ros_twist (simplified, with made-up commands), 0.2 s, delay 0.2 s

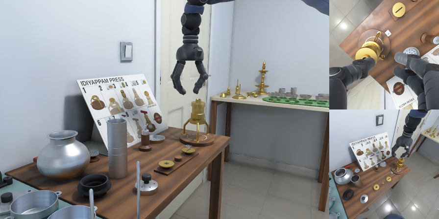R 676 -299 226, -1 0 -100, 64 77 0, 36, tips 0 -29 176, 15 29 178, -15 29 178. Base. Camera 183 575 355, 56 -80 -21, -82 -58 1

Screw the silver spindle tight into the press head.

twist: {linear: {x: 0.098, y: 0.170, z: -0.078}, angular: {x: 0.00, y: -0.01, z: 1.64}}
gripper: {position: 0.034}
thumb: {thumb_x: 0.000, thumb_y: -0.008, thumb_z: 0.001}
index: {index_x: 0.000, index_y: 0.000, index_z: 0.000}
middle: {middle_x: 0.000, middle_y: 0.000, middle_z: 0.000}
cmd_vel: {linear: {x: 0.000, y: 0.000}, angular: {z: 0.00}}
